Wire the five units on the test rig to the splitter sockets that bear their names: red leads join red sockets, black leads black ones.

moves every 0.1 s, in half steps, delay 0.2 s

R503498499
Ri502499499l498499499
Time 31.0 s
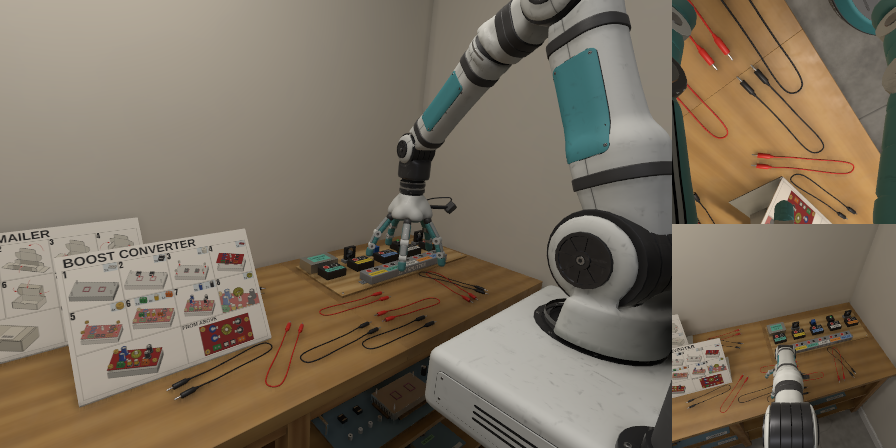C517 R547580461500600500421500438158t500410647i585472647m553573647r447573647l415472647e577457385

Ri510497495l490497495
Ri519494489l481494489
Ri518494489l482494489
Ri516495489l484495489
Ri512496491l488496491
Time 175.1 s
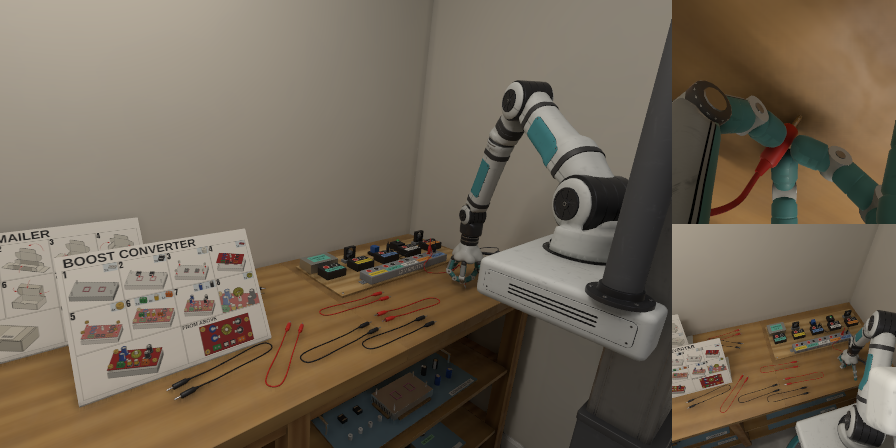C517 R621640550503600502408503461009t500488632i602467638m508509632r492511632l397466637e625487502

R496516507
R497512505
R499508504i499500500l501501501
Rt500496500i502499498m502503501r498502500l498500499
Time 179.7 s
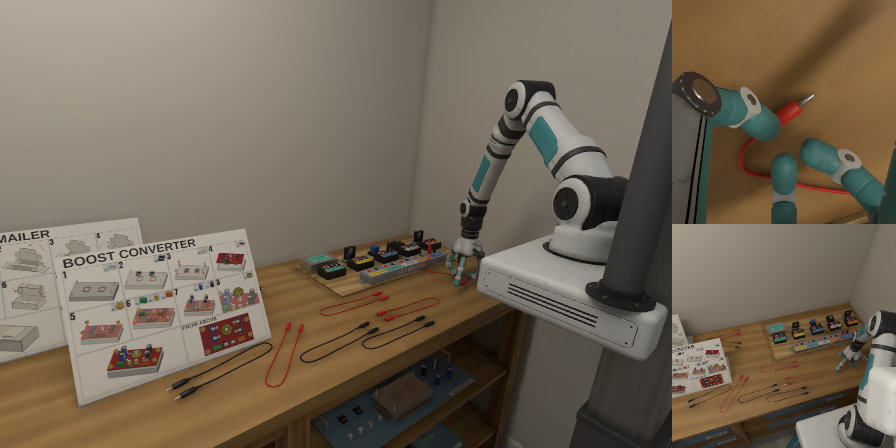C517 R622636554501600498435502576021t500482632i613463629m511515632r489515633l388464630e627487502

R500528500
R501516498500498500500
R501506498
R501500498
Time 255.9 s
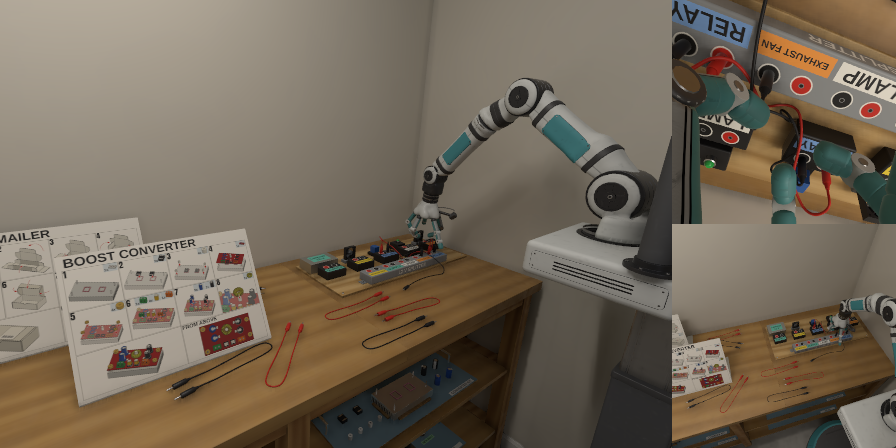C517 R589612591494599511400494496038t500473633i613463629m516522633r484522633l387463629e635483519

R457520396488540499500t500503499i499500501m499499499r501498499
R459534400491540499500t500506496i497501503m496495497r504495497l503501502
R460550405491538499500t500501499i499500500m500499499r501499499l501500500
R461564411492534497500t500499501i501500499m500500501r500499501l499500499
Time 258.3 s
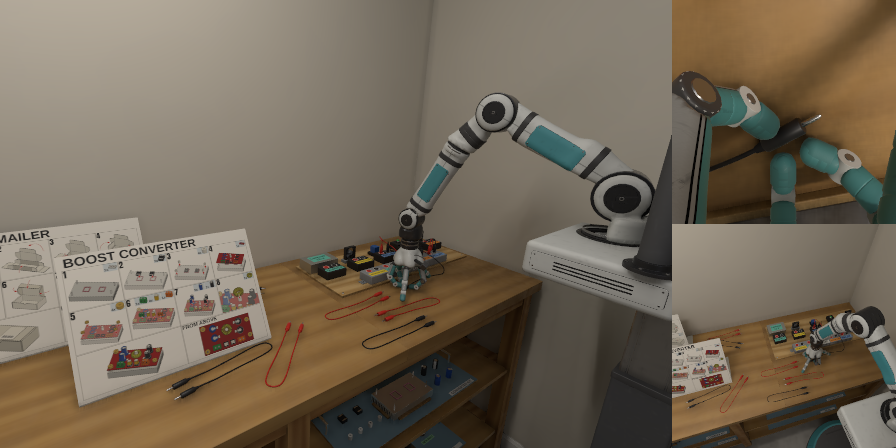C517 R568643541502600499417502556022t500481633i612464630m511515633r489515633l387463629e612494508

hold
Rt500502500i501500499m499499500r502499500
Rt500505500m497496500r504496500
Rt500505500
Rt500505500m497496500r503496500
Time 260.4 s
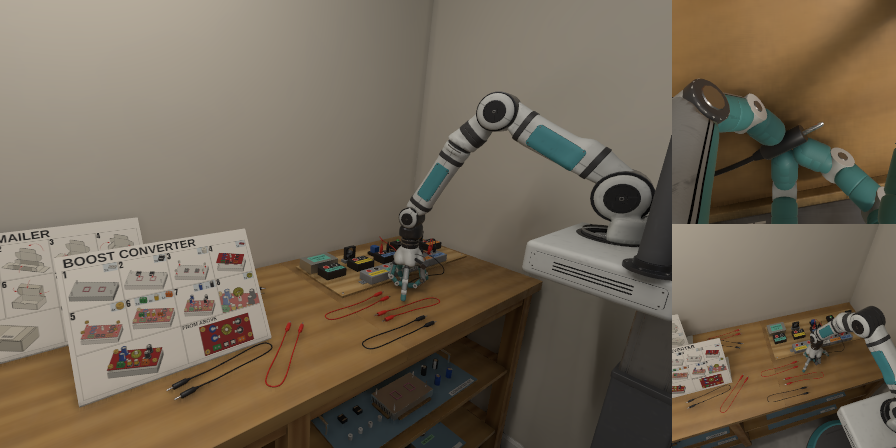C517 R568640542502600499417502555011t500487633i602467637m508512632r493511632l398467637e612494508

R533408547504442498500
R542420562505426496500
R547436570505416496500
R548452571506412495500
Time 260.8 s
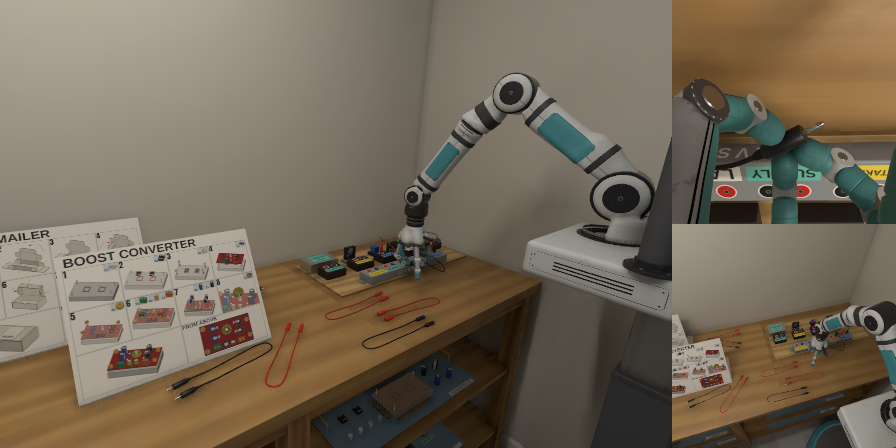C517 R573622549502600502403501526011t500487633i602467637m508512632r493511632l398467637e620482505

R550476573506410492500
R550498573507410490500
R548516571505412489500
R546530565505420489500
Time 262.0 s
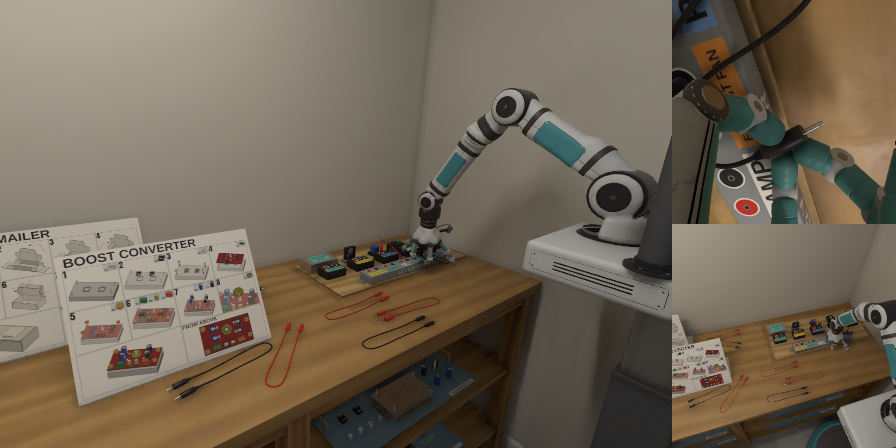C517 R592633579505599513445514417011t500487633i602467637m508512632r493511632l398467637e628490520

R503514495
R503518495
R503522495
R502516497
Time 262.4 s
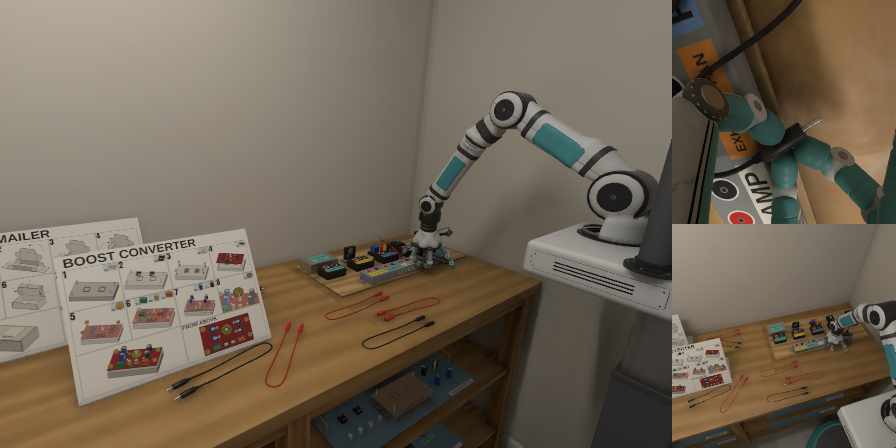C517 R592636579504599513445513418011t500487633i601467638m509511633r494510632l398467638e627492522

R503504495
R505492496
R506468495
R507442493
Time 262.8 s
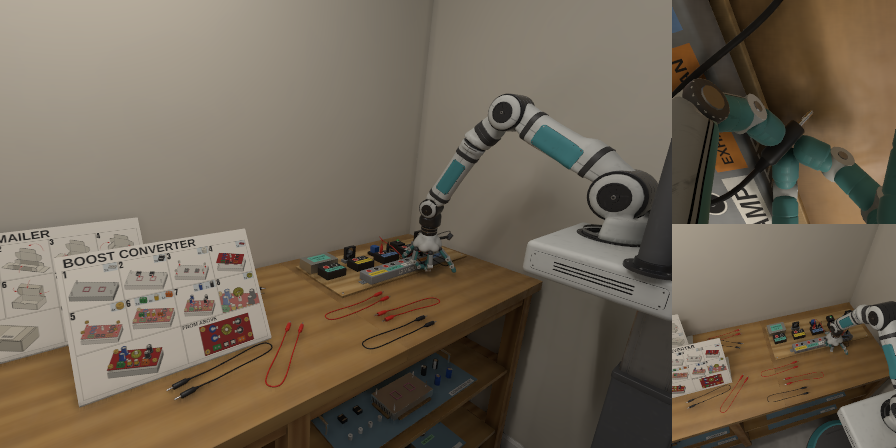C517 R592638578505599513445514418011t500487632i601467638m509512633r493511632l398467638e626494522

R502420504500506500500
R493408522502516501500
R479412549503534502500
R466426571503548502500
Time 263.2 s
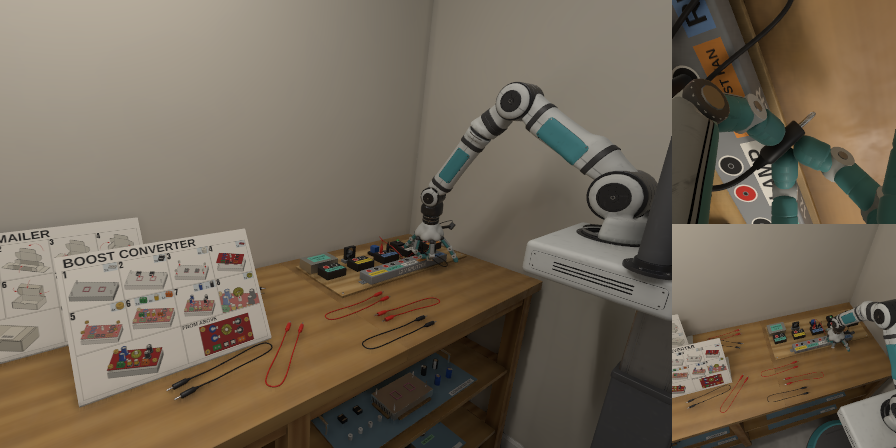C517 R593625578505599514442514419011t500487632i601467638m509512633r493511633l398467638e629486518

R458446587503556502500m499498498
R457466592505558503500
R466502578507552504500
R475540558505540503500
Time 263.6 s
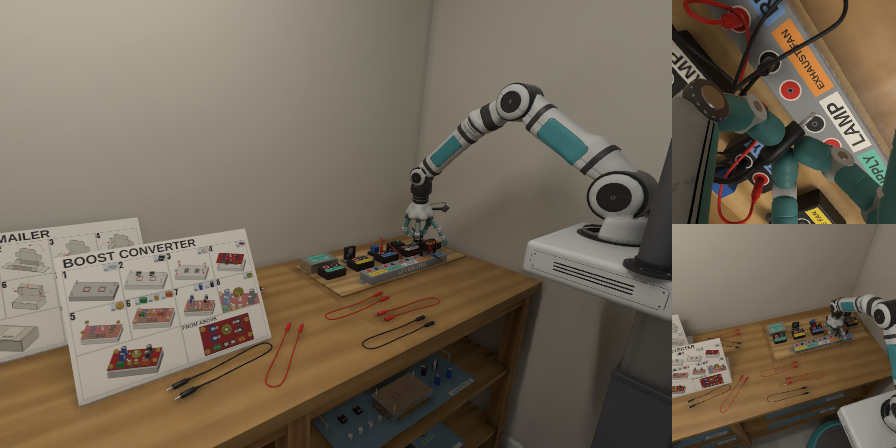C517 R585611594508599514418515445011t500487632i601467638m508512633r493511633l398467638e629487519

R489574531503522502500
R497590512
R502576501
R504552498
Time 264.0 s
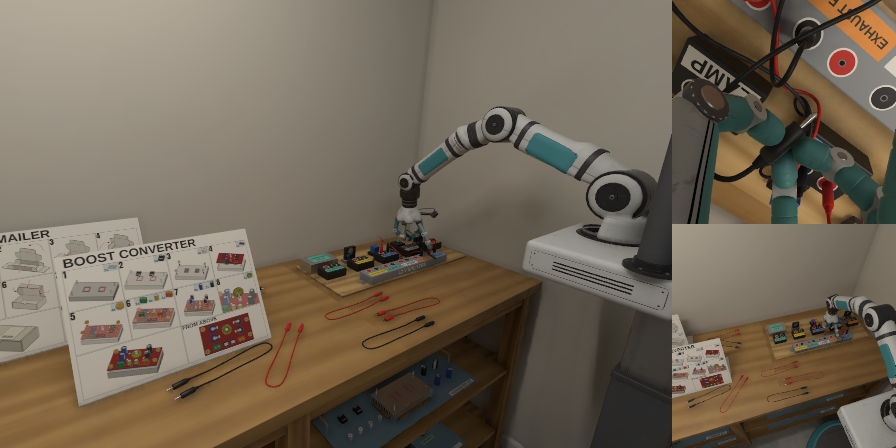C517 R580622605510599514406514468011t500487632i601467638m508512633r493511633l398467638e625502527

R502532497
R503524495
R506512492
R507502486
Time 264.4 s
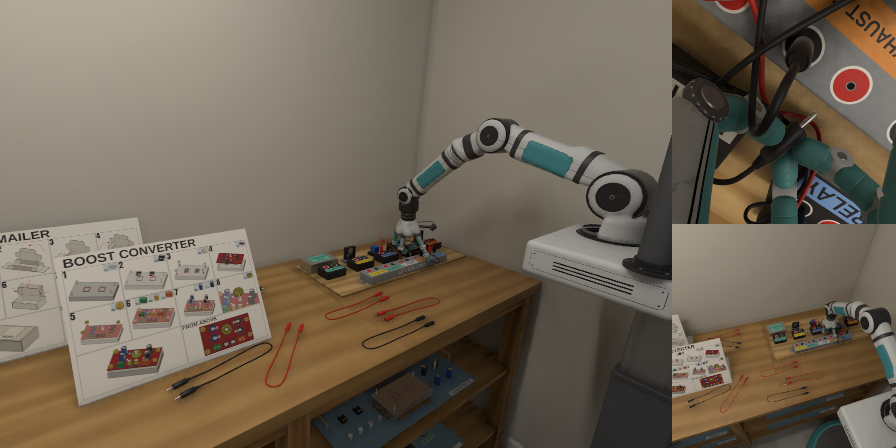C517 R580633604510598514407514467011t500487632i601467638m508512633r493511633l398467638e623510529

R508492481
R508488481
R510488482
R508488484
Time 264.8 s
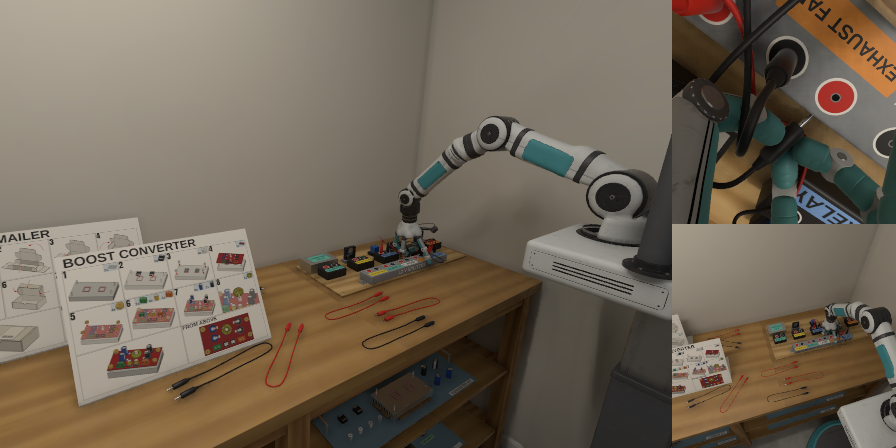C517 R581633602510598515407514467011t500487633i601467638m508512633r492510633l398467638e623508528

R506482492
R502476497t500502499m499500500r502498498
R503468499
R503458499
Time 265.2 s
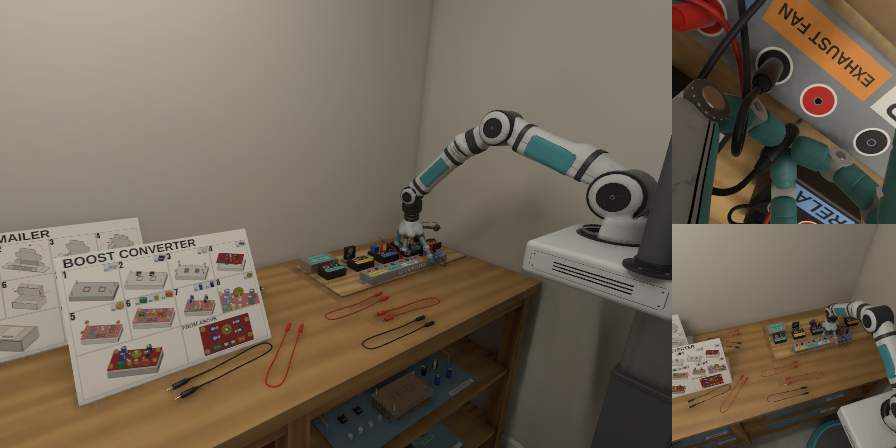C517 R582630599510598515407514467010t500487632i601467638m508510631r492510633l398467638e623504527

R503432502
R506412509
R520418528501498503500
R536440551499496504500
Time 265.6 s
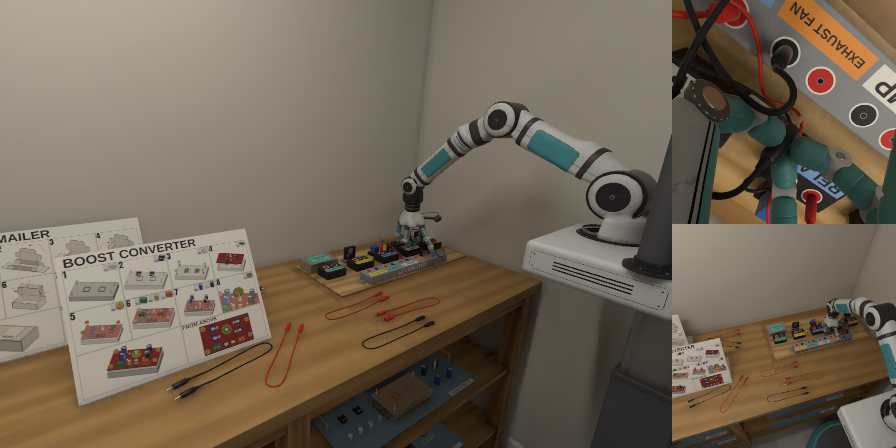C517 R582619600510598515407514467010t500487632i601467638m507510631r492511633l398467638e625499525

R549466577501494506500
R560486594503492507500
R564500599504492508500
R565504600504492508500
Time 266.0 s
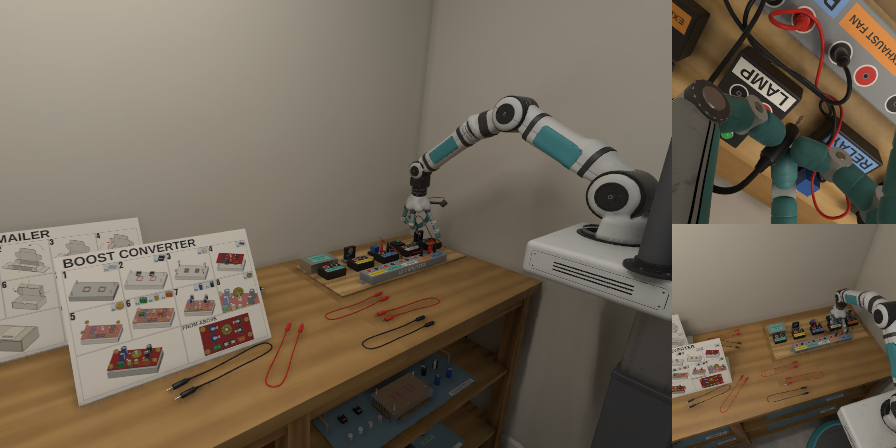C517 R589608612506599515407511464010t500487632i601467638m507510631r492511633l398467638e631494526

R562516598504492508500
R560528594504492508500
R556542589503494507500
R552550584503494507500
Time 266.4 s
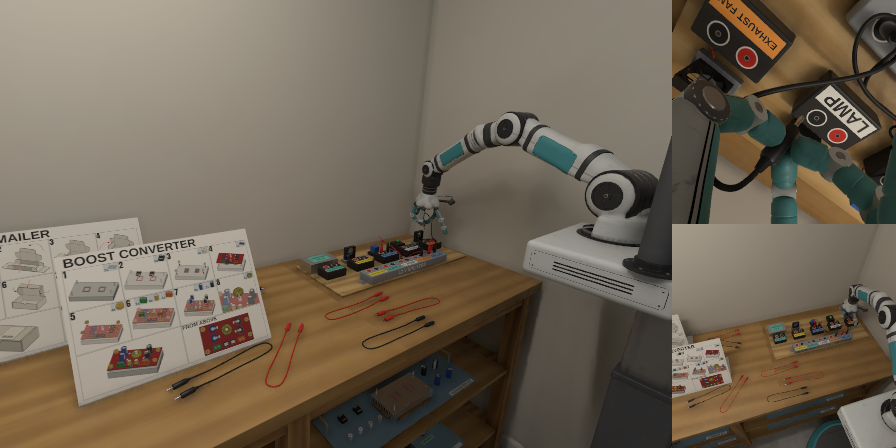C517 R602611634499598518409507459010t500487632i601467638m507510631r492511633l398467638e639505536

R543552565504494505500
R531548547505496503500
R518534524503498502500
R507522507
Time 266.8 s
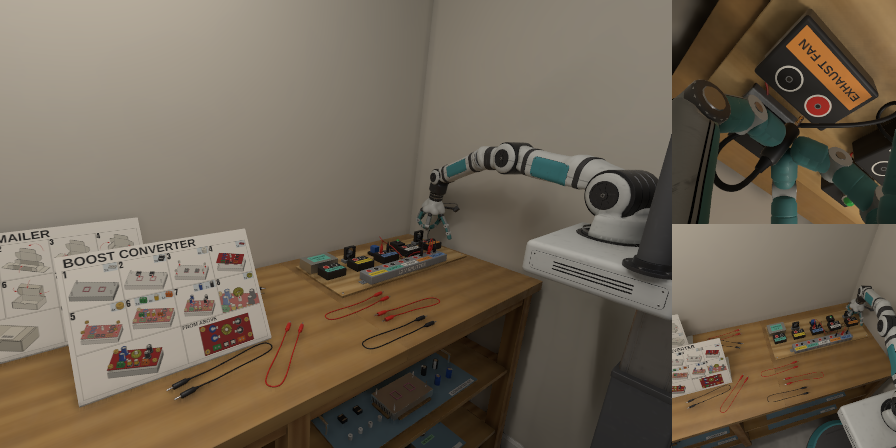C517 R612622651494598519411504455010t500487632i601467638m507510631r492511633l398467638e645527545

hold
R499500497
hold
R501500496502500501500
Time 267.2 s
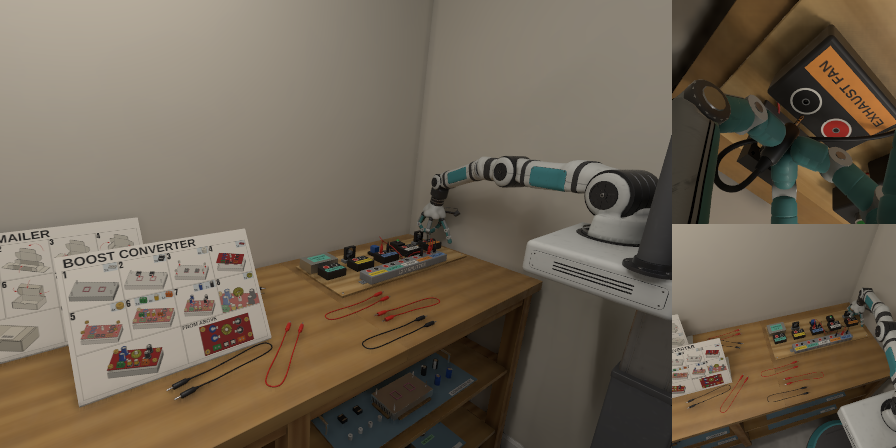C517 R613626653494598519411503454010t500487632i601467638m507510632r492511633l398467638e647538546

R502498497
hold
hold
hold
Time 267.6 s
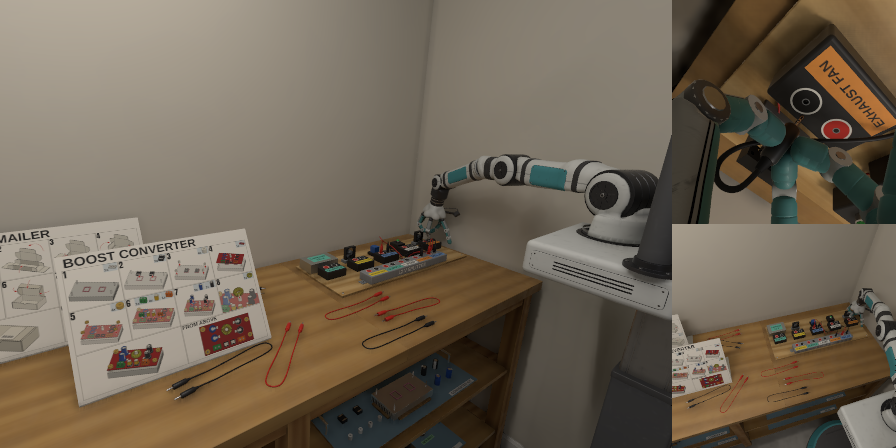C517 R613626653493598520411503454010t500487632i601467638m507510632r492511633l398467638e647537546

R501498496
R499498494
R499496494
hold
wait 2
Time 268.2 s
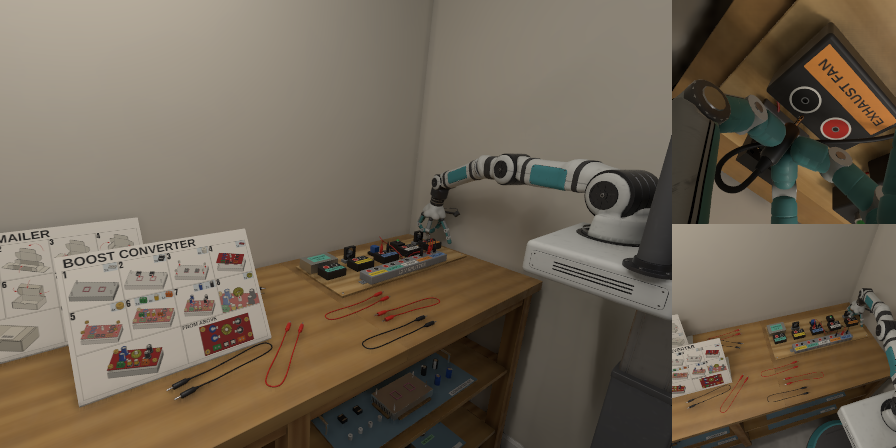C517 R613626653493598520411503454010t500487632i601467638m507510632r492511633l398467638e646536546

R507502497499504502500
R509504497498510503500
R511506498498512503500
R511506498499510504500
R508508496501506503500
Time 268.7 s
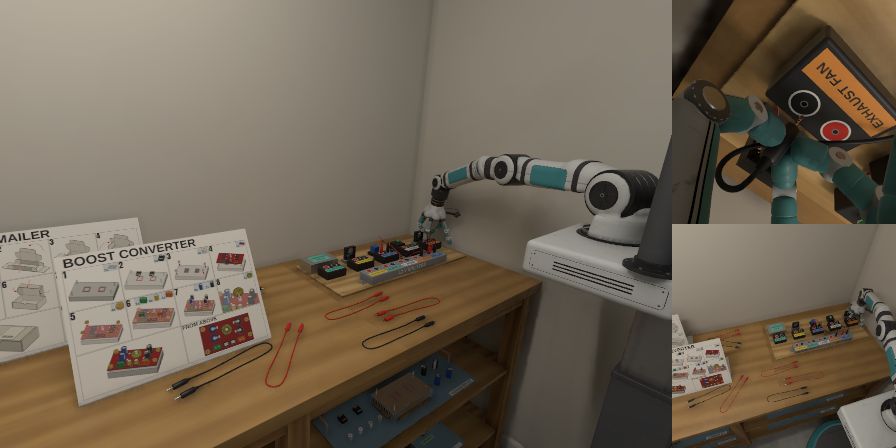C517 R614627653493598519410502457010t500487632i601467638m507510632r492511633l398467638e647537546

R503508495
R502506494
R502502494
R500498493
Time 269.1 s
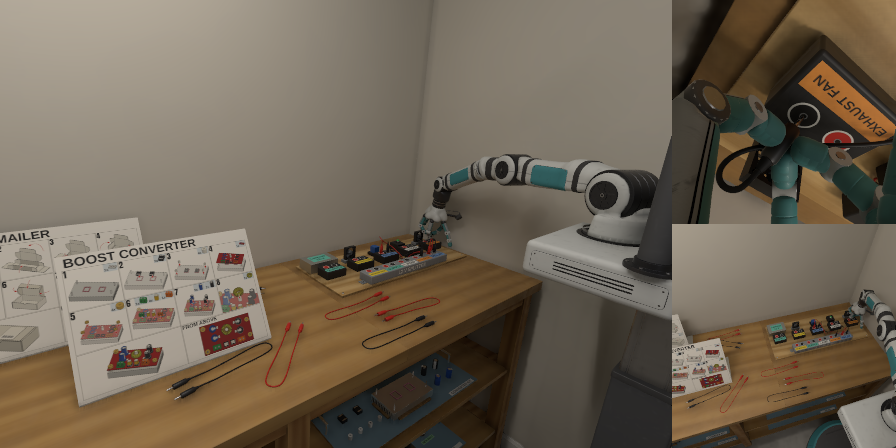C517 R615629653492598520408500462010t500487632i601467638m507510632r492511633l398467638e648537547

R498500492
R498500489499500497500
R500500486501500496500
R500500486502500494500
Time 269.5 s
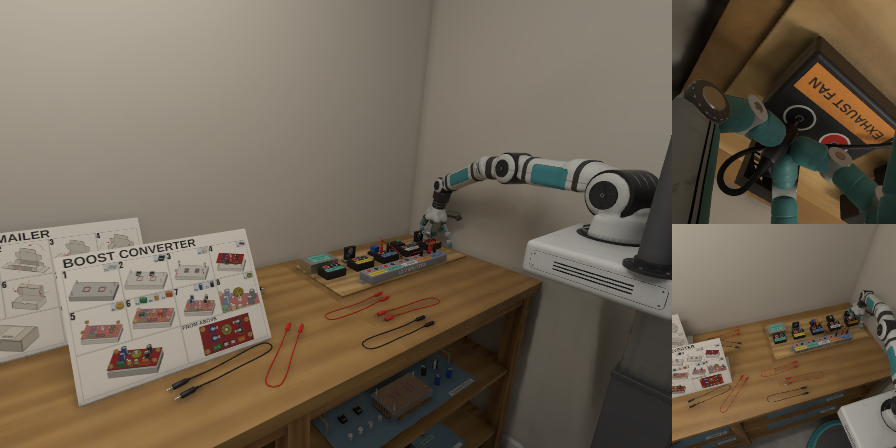C517 R615629652492598520408500462009t500487632i601467638m507510632r492511633l398467638e648535547

R499500487504502493500
R501502488502502494500
R500500490501500496500
hold
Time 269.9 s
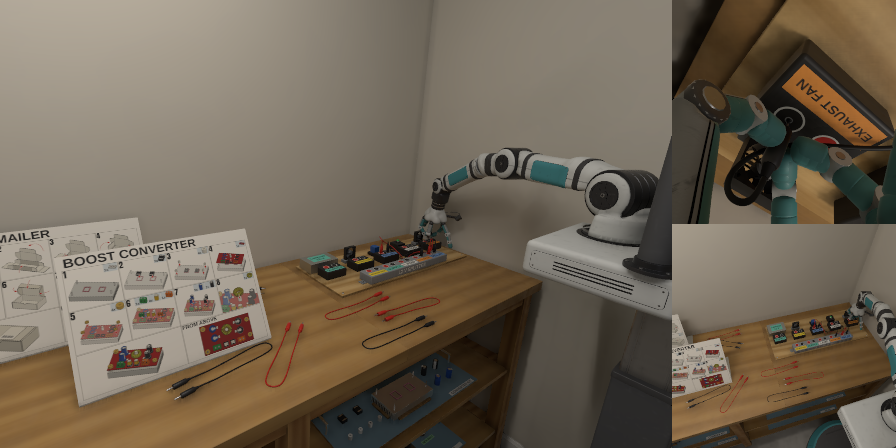C517 R615630650496598521408504462009t500488632i601467638m507510632r492511632l398467638e646531546

R501500496501500498500
hold
hold
hold
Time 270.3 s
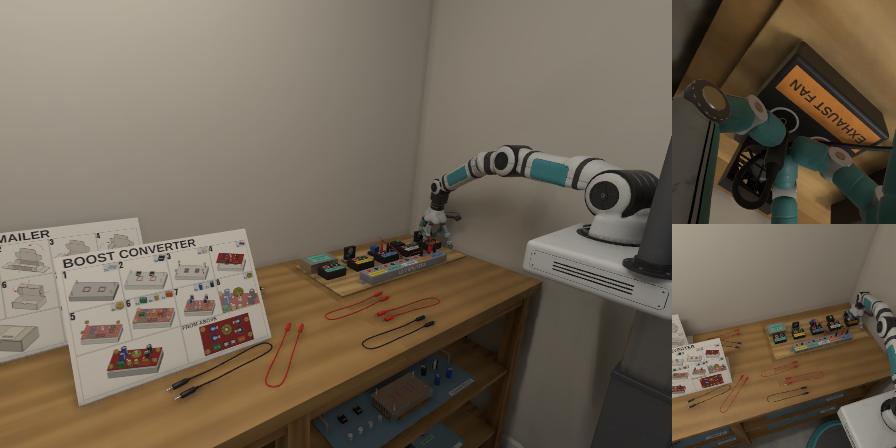C517 R615630649498598522408507462010t500487632i601467638m507510632r492511633l398467638e645529545

R504500501t500505497i501500500m498497498r503495497
R506500502t500509493i499501501m496494495r505492494l502500501
R506502502t500513490i495502503m494491492r507489491l504501502
R506506499i494502504r508489491l505502503
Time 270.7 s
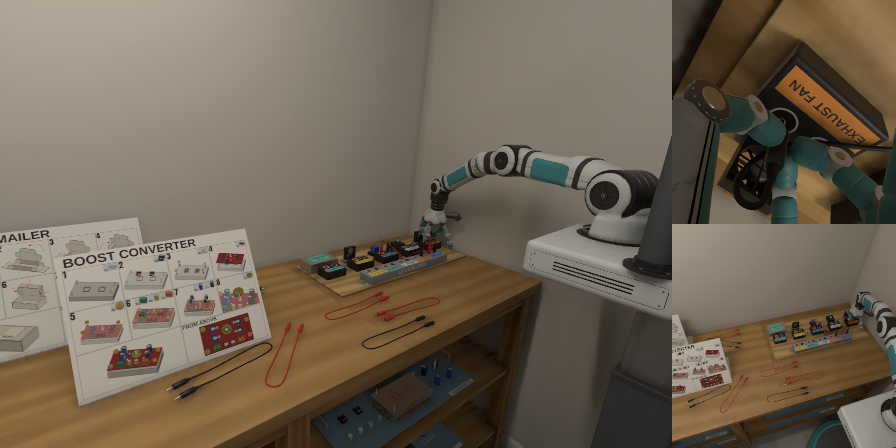C517 R615630649499598522408507462009t500488632i601467638m507510631r493511633l398467638e645530545

R502508497i493502504l506502504
R501508496i493502504l507502504
R501510496
R501506498i496501502
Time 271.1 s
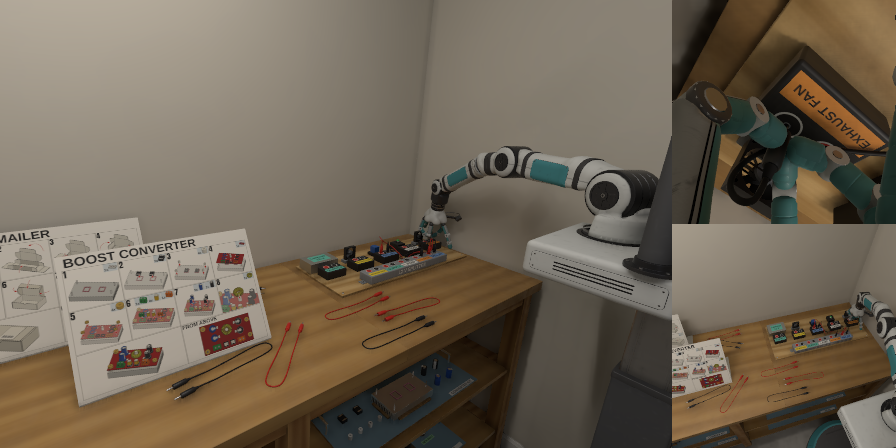C517 R615630650498598522408507462007t500489632i596469641m506507630r493511633l403469641e646531546

R502506497i497501501l503501501
R502506497
hold
hold
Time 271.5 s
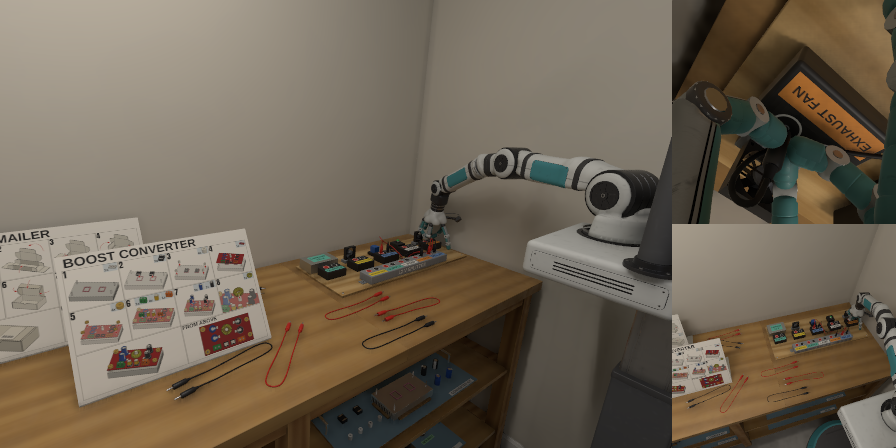C517 R615631650498598522408507462007t500489632i591470644m507507629r493511633l409470644e645531546

R502504497
R502502497
R502500497t500508493i506498497m496497497r505492493l494498497
Rt500499498i516495491m501503501r500499498l487496492
Rt500494500i519494489m504507503r497503500l480494487
Rt500493501i515495489m505508503r496504500l486495491
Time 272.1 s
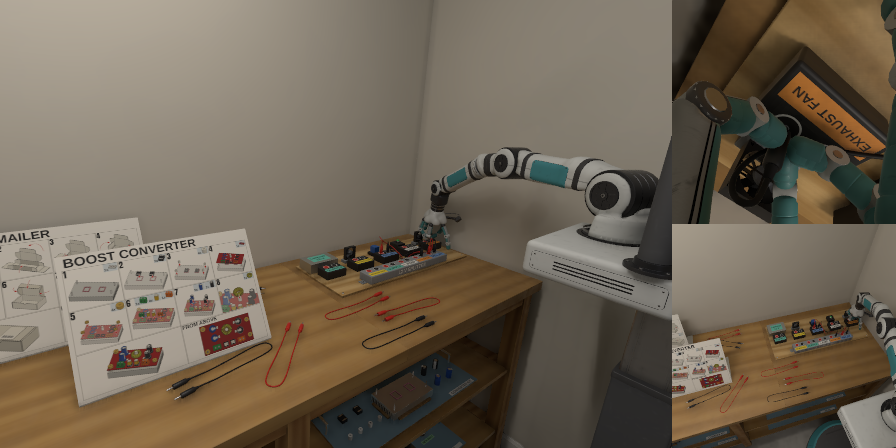C517 R615631649498598522408507462007t500489632i592470644m507507629r493511633l408470643e645531546

Rt500493502i510497492r496505501l490497493
Rt500497501i504499497m502503501r497504501l494498495
Rr498503501
R501494498i503499497
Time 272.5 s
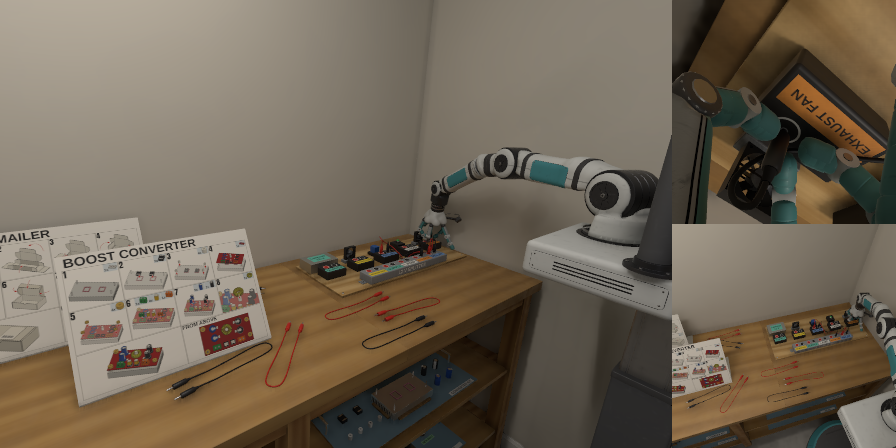C517 R615632649499598522408507462021t500481633i609465633m511514632r489515632l391464632e645531546

R501484503
R499472504
R501468503r501499500
R501470498
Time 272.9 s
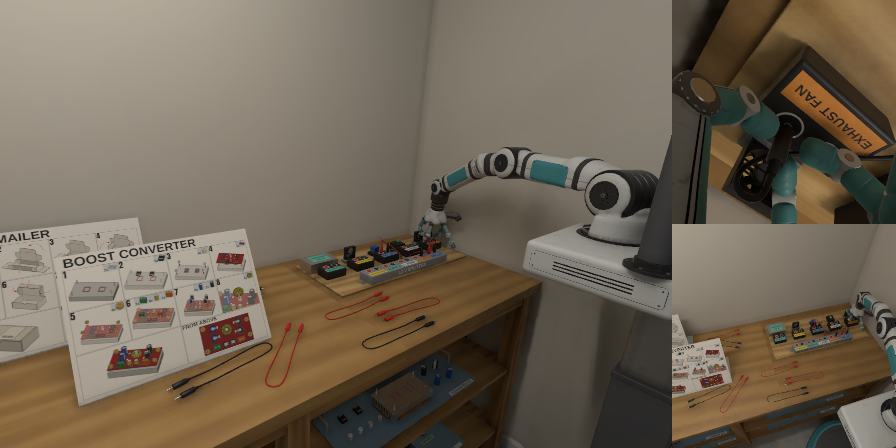C517 R615630650499598522408507462023t500481633i612464630m511515632r488517633l388463630e646531546

R502482497
hold
hold
hold
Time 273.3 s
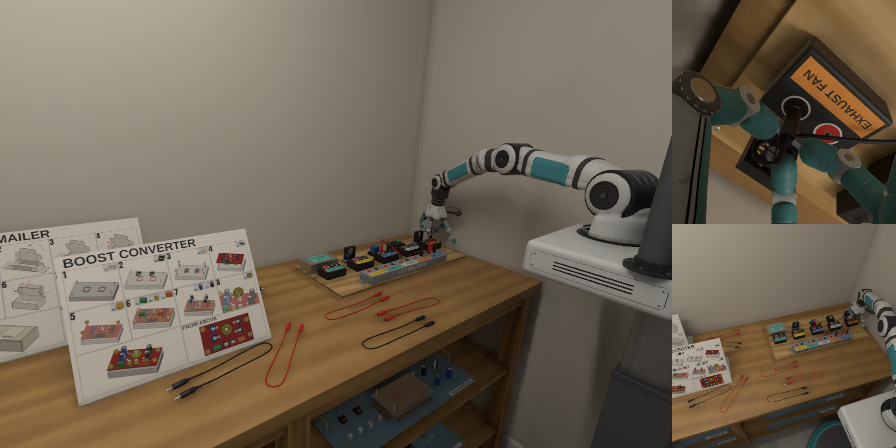C517 R615625650498598522408507462022t500481633i613463629m511515632r489516633l388463630e646528545

hold
R498498499
R497498501t500502500m499499500r501498500
R497500501t500505500m497496500r503496500
Rt500505500r503496500
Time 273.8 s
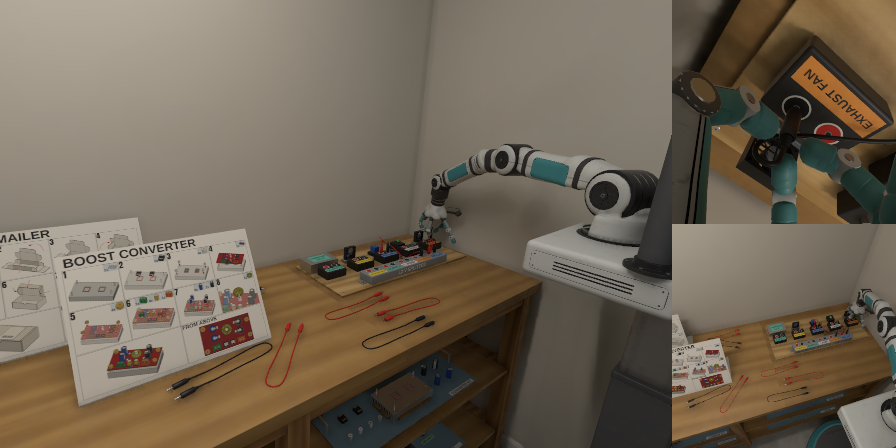C517 R615625651498598522408507462022t500481633i613463629m511515632r489515633l388463630e646529546

Rt500505500m497496500r503496500
Rt500505500m497496500r503496500
Rt500505500m497496500r503496500
Rt500505500m497496500r503495500
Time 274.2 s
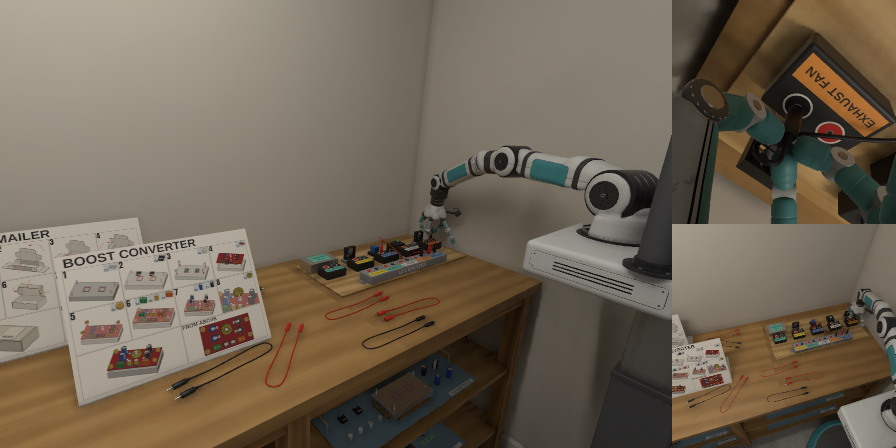C517 R615625651499598522408507462011t500487633i613463629m508511633r492511633l388463630e645530546

Rt500500499m500500499r503495499
Rr504495501
Rt500502498m498498498r503498499
Rt500507496i498501502m495495496r503497495l501500501
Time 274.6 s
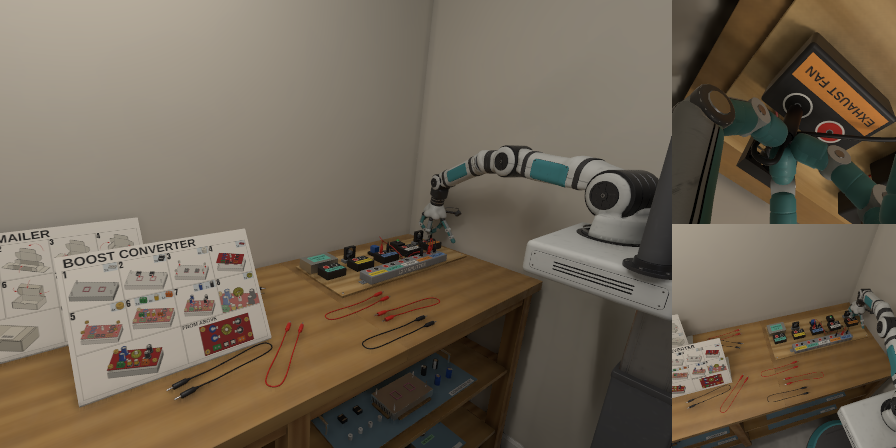C517 R615625651498598522408507462006t500489634i613463629m508510634r494507634l388463630e645530546

Rt500510494i494502505m494492495r505495492l505501504
Rt500511492m493491493r506493491l506502505
R503502495t500512491i494502505m492490492r507492492l506502505
R504504493t500512490i494502505m492489490r507492492l506502505
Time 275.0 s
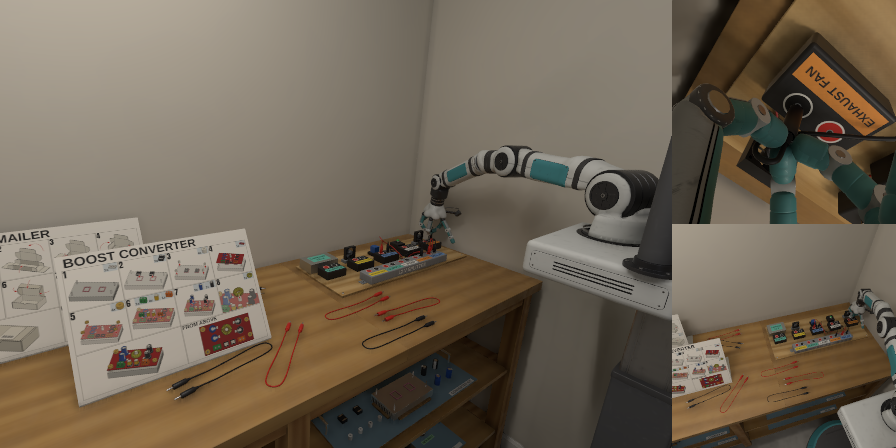C517 R615625651498598522408507462005t500490633i609465632m508510634r495506633l390464632e645530546

R503510495t500514489i494502505m491488489r507491491l506502505
R502516497t500514488i494502504r508491490l506502505
R502522497i494502504l506502504
R503526495i493502504
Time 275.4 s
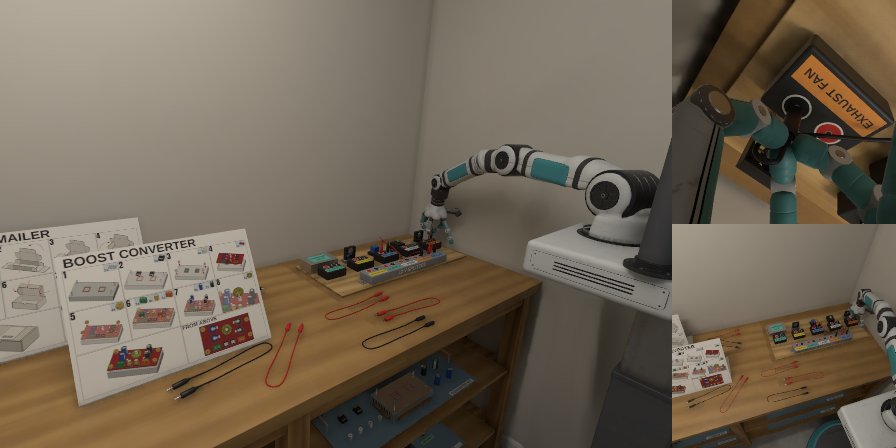C517 R615625651498597522408507462004t500490633i603467638m508510634r495506632l397466638e646529546

R502532494i493502504l502501501
R502532497i493502504l503501502
R503532495i494502503l504502502
hold
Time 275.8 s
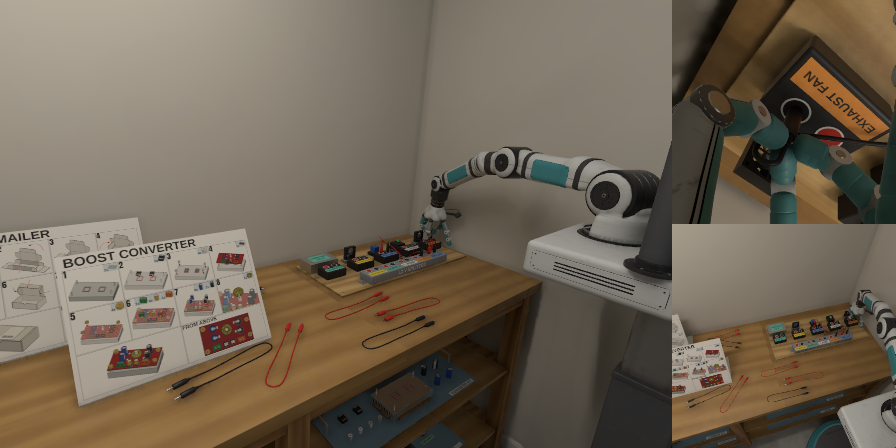C517 R615627651498597523408507462005t500490632i595469642m508511634r495506632l402468641e645531546

hold
R503516495i498501501l504501502
R502504494t500513490r508490492
R502500494t500508493i505498497m493491491r504495494l497499498
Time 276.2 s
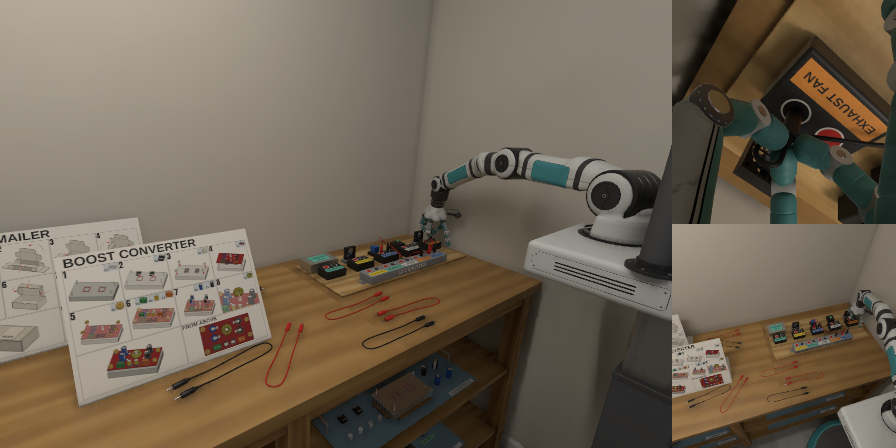C517 R615627651498597523408507462005t500490632i590471645m508511634r495507631l406470643e645532546

R499498494t500498498i515495491m499499496r498503499l487496492
R499494494t500490500i516495490m503505498r494509500l484495490
R499486494t500498501i515495490m499499499r498503502l485495489
R501480496t500496502i511496491m501502501r498504502l490497492
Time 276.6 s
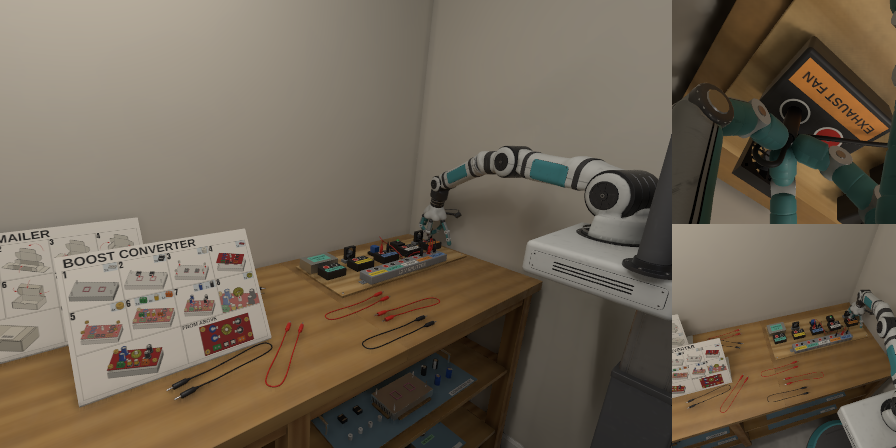C517 R615627651499598522408507462006t500489631i598468640m508510632r494507631l401468640e645530546

R502478497t500496501i508497493m502503501r498504501
R501466498t500492500m505507500r495507500
R501454498t500490500m506509500r494509500l497499497
R501448498t500489500m507510500r493510500
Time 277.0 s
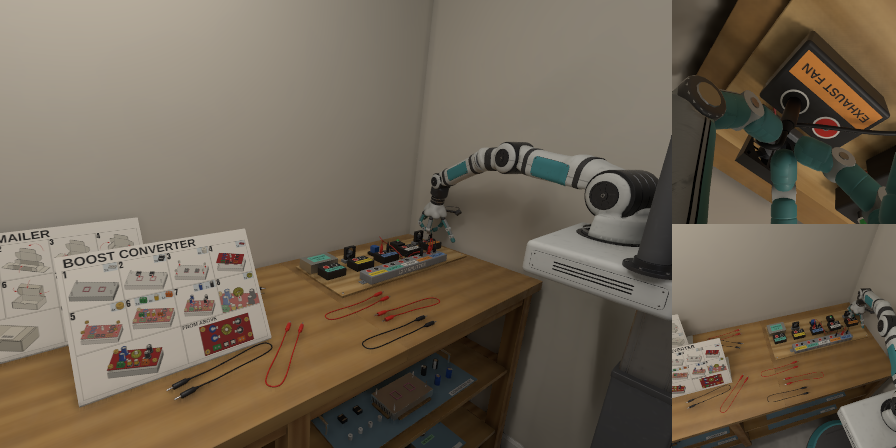C517 R615623650498598522408507462017t500483633i611464630m510513633r491513632l389464631e645527545

R502452497t500489501m507510501r493510501
R502462497l498499498
R502476497m503504501
R501488498
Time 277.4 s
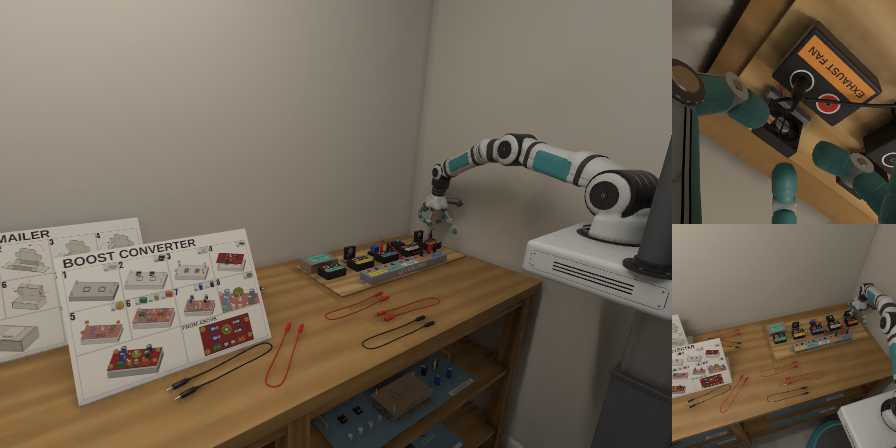C517 R615613650498598522408507462044t500470633i613463629m517524633r483524633l389464631e646521544

Rl499500499
hold
hold
R493496481499504502500t500503499m498497499r502497499
R484494460499510502500t500507499m496495499r504494499
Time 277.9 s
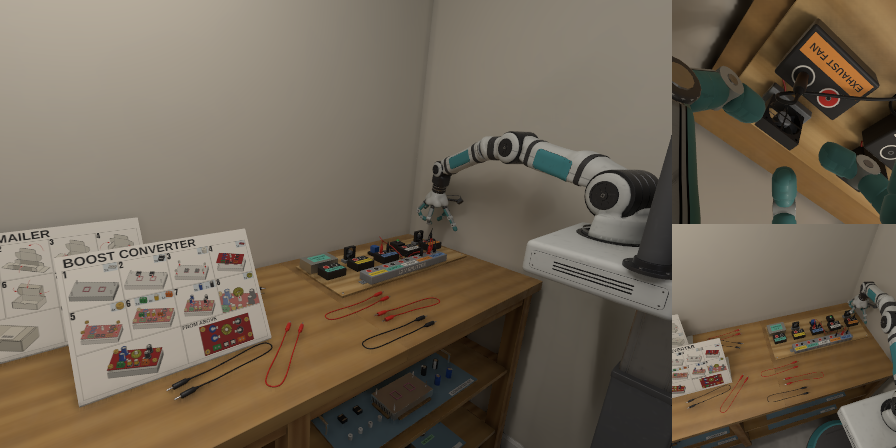C517 R615611650499598522408507462049t500467634i613463629m519526633r481527633l387464629e646519544

R472490430498516503500t500510499m494492499r506492499
R462490406495522504500t500509500m493491500r507491500
R455492392495526504500t500507500m497496500r503496500
R452498385493526503500t500505500m497496500r503496500
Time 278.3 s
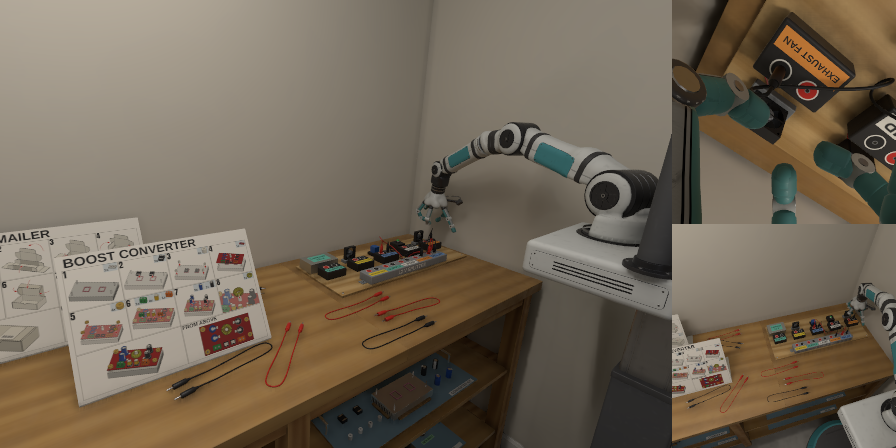C517 R611611643498598521405505469038t500474633i613463629m516522633r484522633l387464629e644510540

R452502385492526504500t500504498i499501501m498497498r501498498l501500501
R452504385492528504500t500501500i501500500m499498500r501499500l500499500
R452504385493528503500t500502498i500500501m499498498r501498498l501500501
R452504385493528503500t500500501i501500500m500500501r501499501l501500500
